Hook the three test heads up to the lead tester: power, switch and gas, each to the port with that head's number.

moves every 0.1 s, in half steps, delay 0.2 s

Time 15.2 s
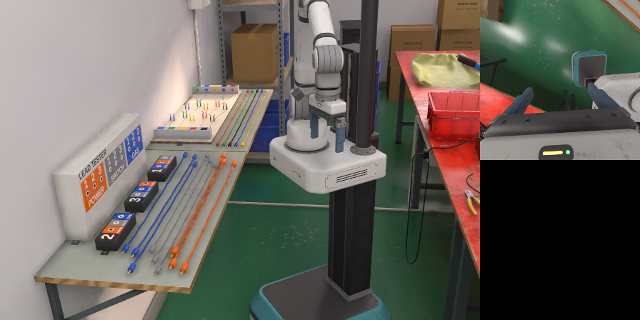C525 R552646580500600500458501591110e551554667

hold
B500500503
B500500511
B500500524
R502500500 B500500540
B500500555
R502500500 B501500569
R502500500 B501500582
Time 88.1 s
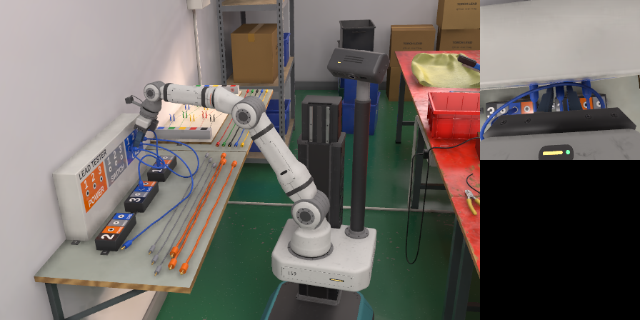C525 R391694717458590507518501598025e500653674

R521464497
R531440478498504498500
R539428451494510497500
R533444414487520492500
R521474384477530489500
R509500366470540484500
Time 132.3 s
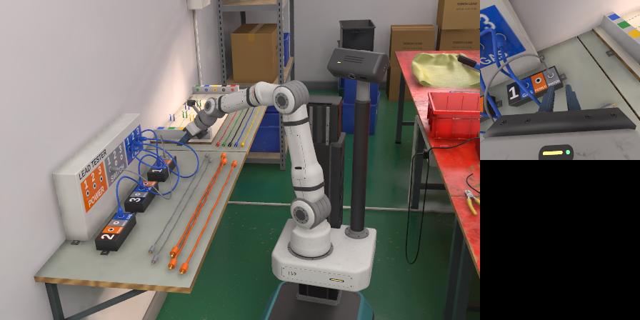C525 R432704742437571533553508585022e535638665

R543490508483566488500
R547490510483570488500
R551494511483570488500
R553500511484570486500
R553508509482572486500
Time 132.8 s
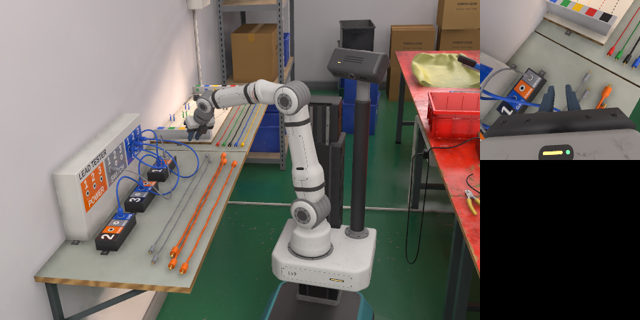C525 R443702744468582548590510543022e536638662

R549528508483568488500
R543552508485560490500
R529566506489542493500
R512562502
R504542499498506500500
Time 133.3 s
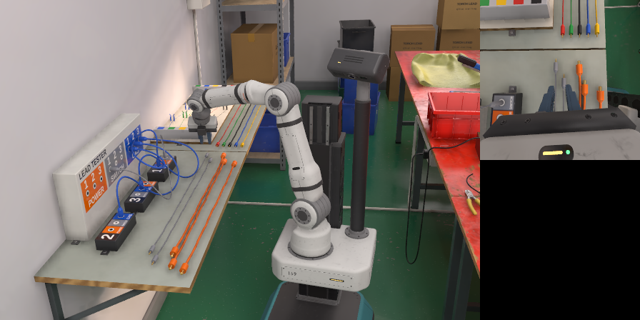C525 R455709746504590543599502487022e528640667

R500520498
R500504500500500500500
hold
hold
hold
hold
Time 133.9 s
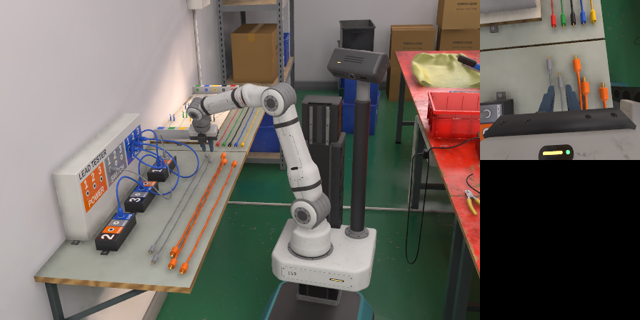C525 R456716746507591542598501481022e525641669

R501516510
R504534519
R505554521
R504558515
R503552508
R501538504500502500500
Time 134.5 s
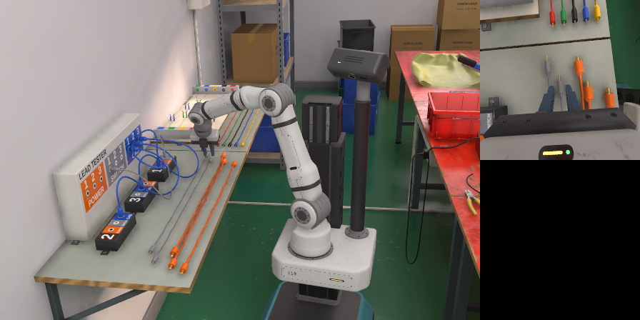C525 R457724750507591542598501481022e523642671

R500520500
hold
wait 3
R498504500500500500479
hold
hold
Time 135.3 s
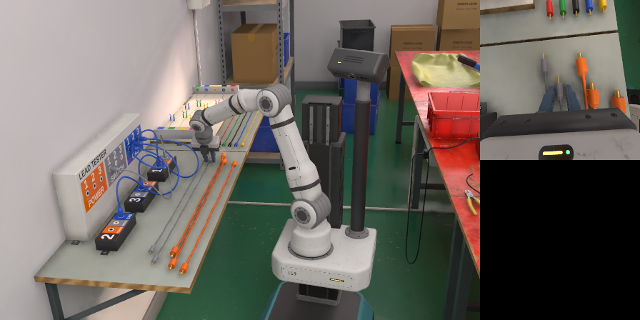C525 R457730750508591542598501481022e521643673

hold
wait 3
R500500500
R500484498
R499462492
R498430484500496500500
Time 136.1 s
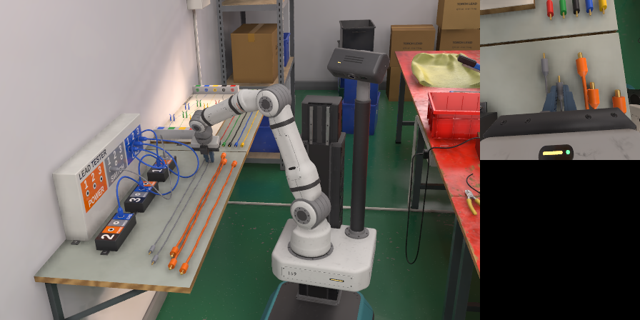C525 R457730750508590542598501481012e521643673

R497402475500488500500
R497380463500478500500
R494372451500468500500
R486382434500458500500
R478396417500452500500
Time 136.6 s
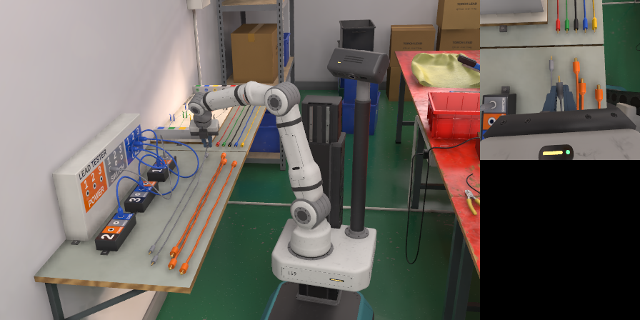C525 R456708744503590543600501491012e528640667

R470418401500446500500
R464442388498444500500
R459462382498440500500
R455472379498438500500
R451478383498438500500
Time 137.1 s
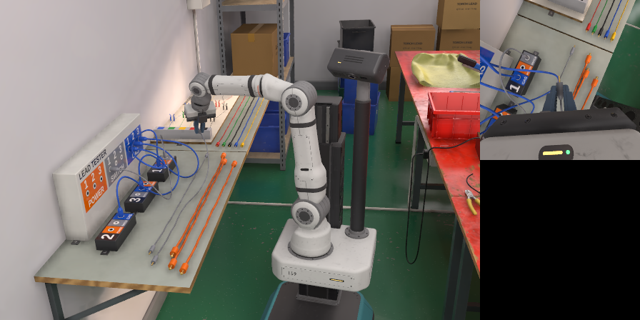C525 R450686720484590540593501536012e541637656

R442482388498438500500
R429486394500440500500
R418488403500442500500
R404494413498444500500
R393498422498448500500
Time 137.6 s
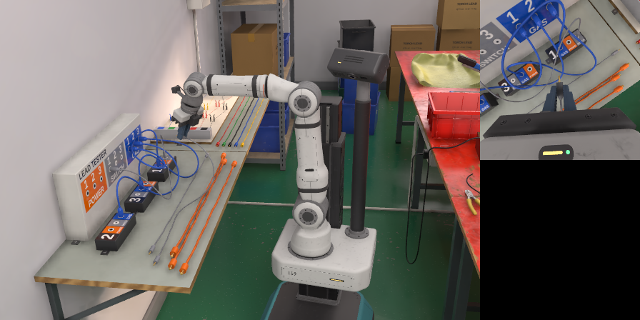C525 R435680692466590526561500579012e545637653

R384506433498452500500
R379518440500458502500
R381536454500468502500
R391556468500482502500
R413564485
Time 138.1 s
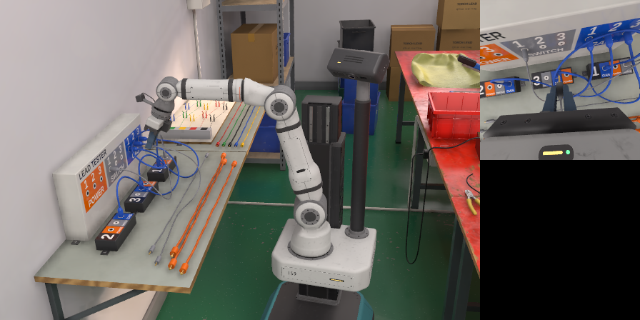C525 R408681673459591510524500597012e525639655

R442558499
R469538504
R487520504
hold
hold
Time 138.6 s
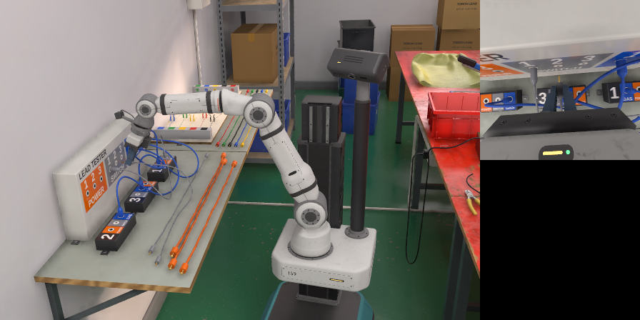C525 R391693671458590508519500598012e508645656

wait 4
R490498501498498498500
R479498503
R475500505
R481500504
R486498502
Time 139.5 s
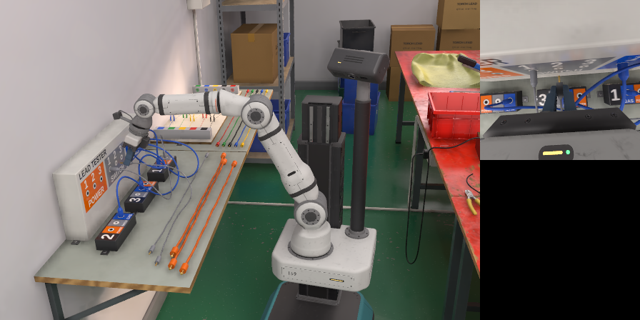C525 R389694671459591507518501598012e505647657

R488500502
R488502502
R490500503502500502500
hold
R494500501
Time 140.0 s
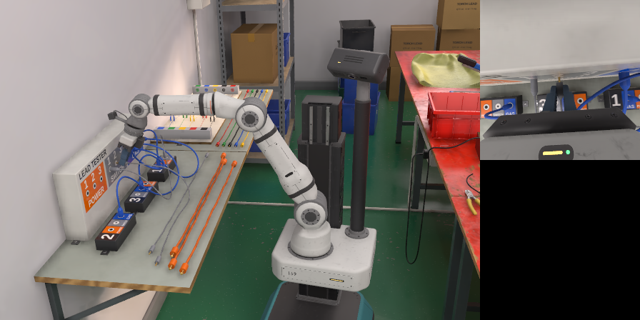C525 R386694672459591507518501598012e501649657

hold
hold
R490500503500500502500
R483500504
R477502505501500504500
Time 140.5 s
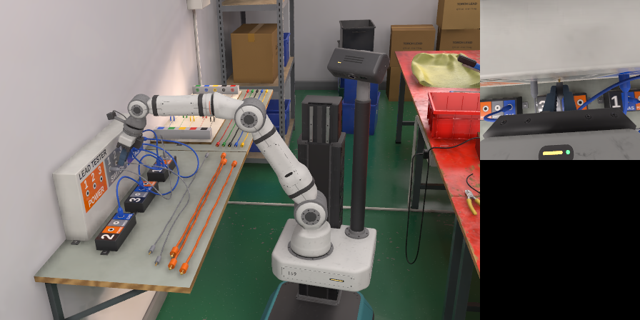C525 R385694672459591507518500598012e501649657

R473502505501500506500
R475502505
R471502504501500506500
R471502506501500508500
R473502505501500508500
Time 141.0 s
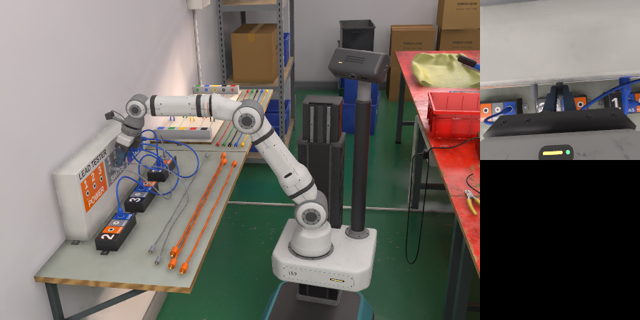C525 R383694672459591507518500598012e498651658

R486502502501500506500
R500500500500500502500
R504500501
R504500499500500500500
hold
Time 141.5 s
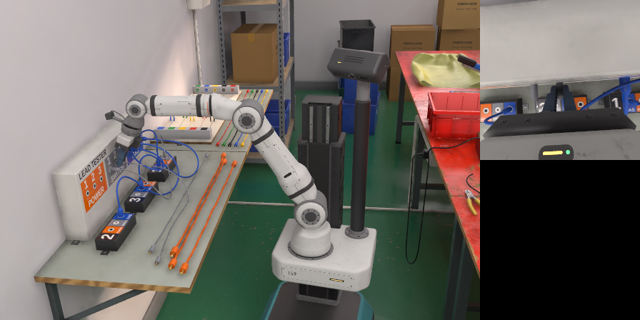C525 R383694672459591507518501598012e499650658

hold
R500500500500500500500
hold
hold
hold
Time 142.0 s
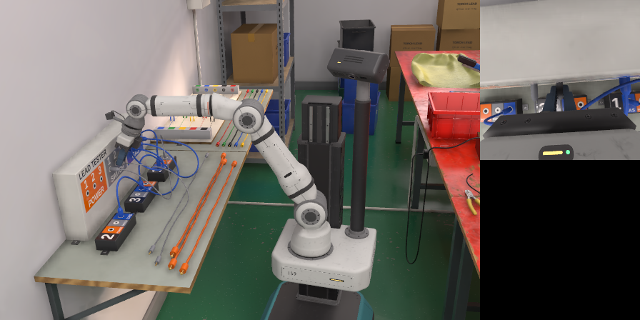C525 R383694672458591507518501598012e499650658

R500500500500500500510
R500500500500500500505
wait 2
R502498500
R506500499
R508500497500500498500
hold
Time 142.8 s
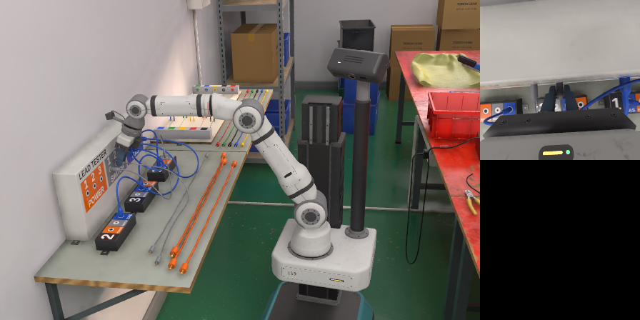C525 R383694672458591507518501598017e499650658

hold
hold
R500500500500500500484
hold
hold
hold
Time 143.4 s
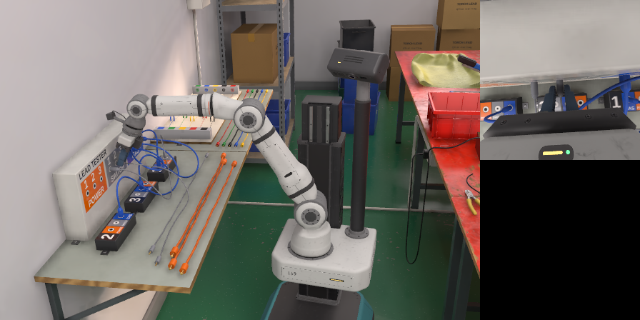C525 R384694672459591507518500598017e500650657

hold
hold
R494500501500500502500
R490500501
R486500502499500504500
R479500503501500506500
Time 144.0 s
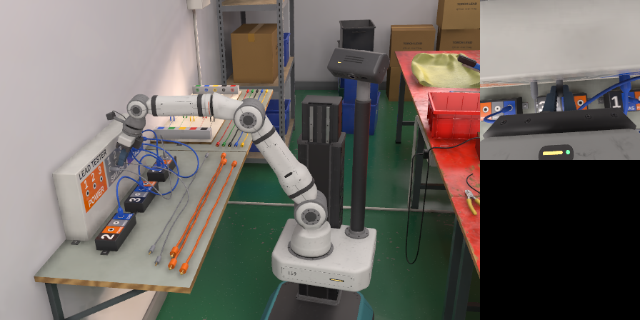C525 R384694672459591507518500598012e500650657

R475500503
R471502504501500508500
R469502504
R467502506501498510500
hold
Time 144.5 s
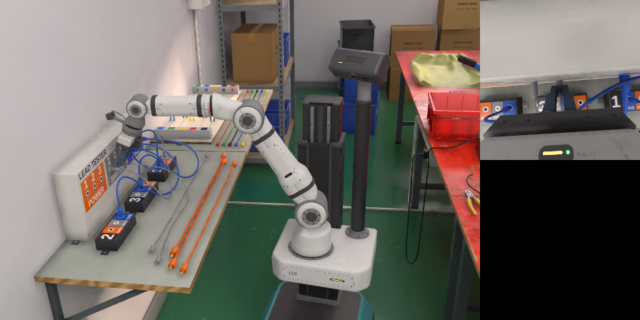C525 R384694672460591507518500598012e499651658

R471502504
R488500502501500506500
R502500498502500502500
R506500499
hold
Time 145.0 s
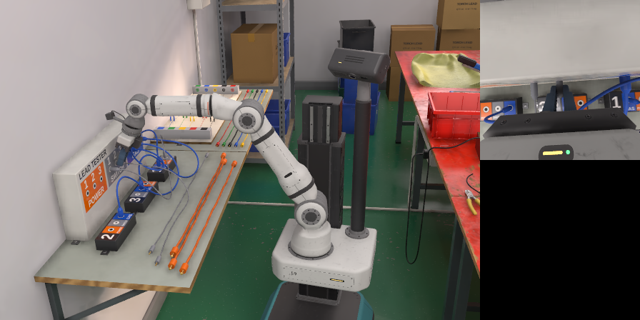C525 R384694672459591507518501598012e499651658

hold
R502498500500500500500
hold
hold
hold
R500500500
hold
hold
hold
R500500500500500500510
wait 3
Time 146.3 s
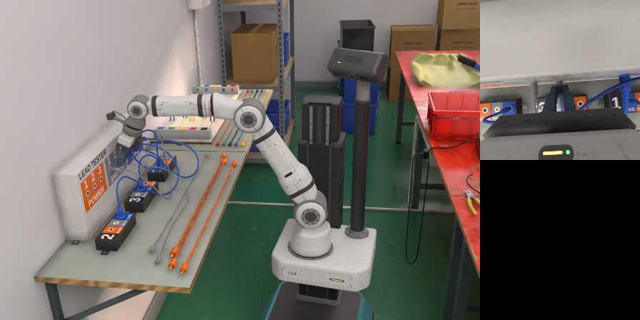C525 R384694672458590508518500598012e500650657

hold
R508484497498500498500
R521462495
R539440481496504498500
R552430458495508495500
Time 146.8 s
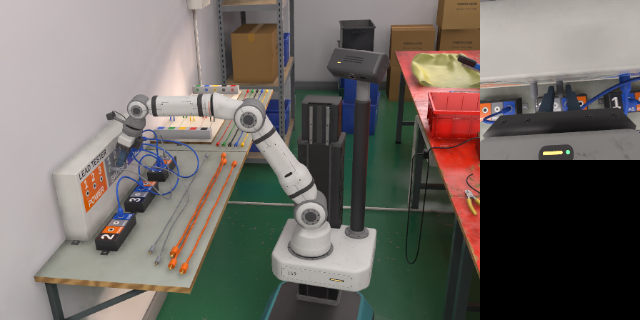C525 R384694672458590508518500598022e501649657

R558444427487518490500
R558476397476532483500
R554504380469544478500
R552512376463550473500
R552512380461552473500
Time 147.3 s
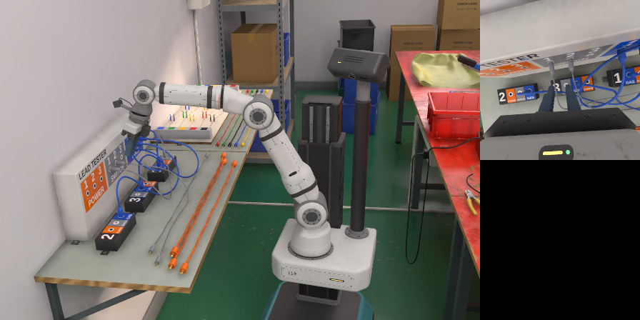C525 R397680658465594503531508595022e508646653

R549512385459552473500
R547512389459554473500
R546512393459554471500
R544514393459554471500
R546516393459552471500
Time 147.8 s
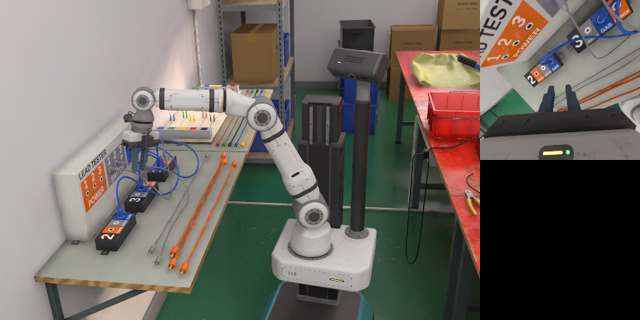C525 R410683628484597482572524566022e509645648

R547520389459554473500
R547528387459554473500
R547544389461552473500
R544566395463548475500
R535588418469542478500
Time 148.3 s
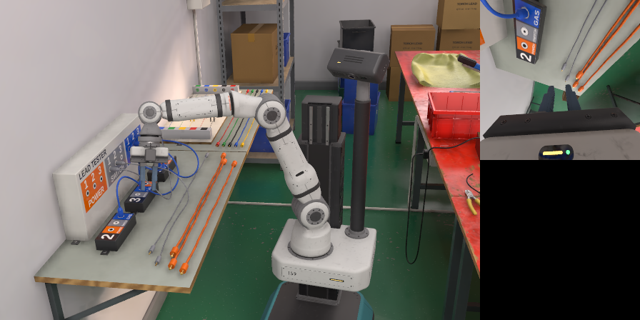C525 R421688600493589454597517517022e516642645

R523604447476532483500
R511598475485520490500
R505576491492510497500
R502544498
hold
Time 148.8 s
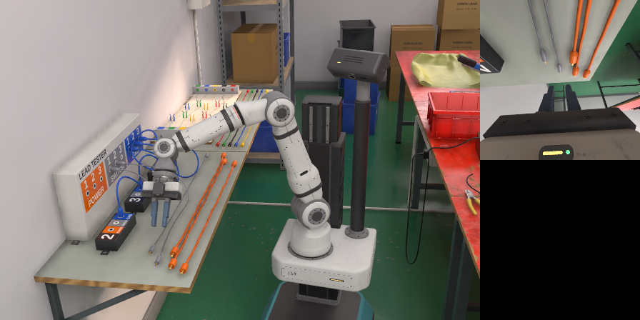C525 R429709582490577437599500484022e521641644

R500504500
hold
hold
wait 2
R496510481500498500500
R493526461500496500500
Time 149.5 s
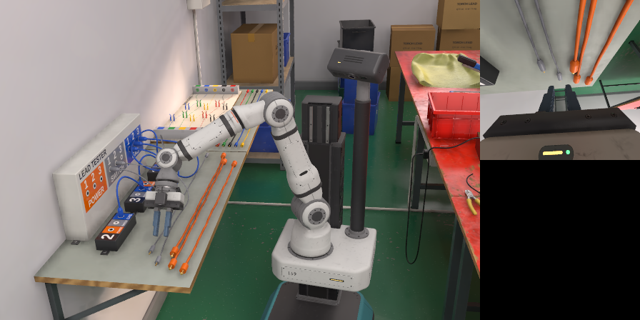C525 R429715582489576436598500482022e521641643

R491548448500494500500
R490562452500494500500
R494560469
R498546486500498500500
R502524498
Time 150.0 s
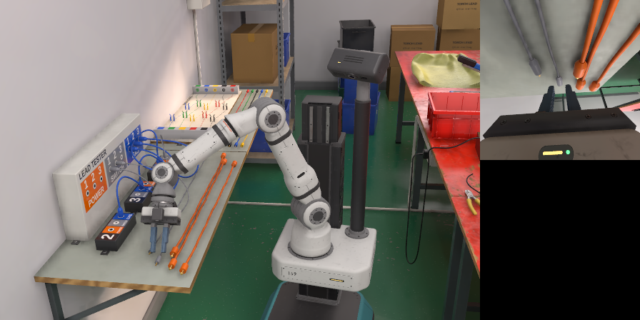C525 R427725572491576436599500486022e514644639

hold
hold
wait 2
R500506500502500498479
hold
hold
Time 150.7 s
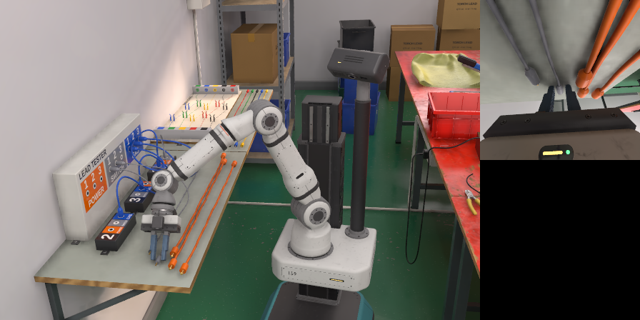C525 R427729572491576435599500487022e511645638

R502506500500500500500
hold
hold
R502504500
R502500500
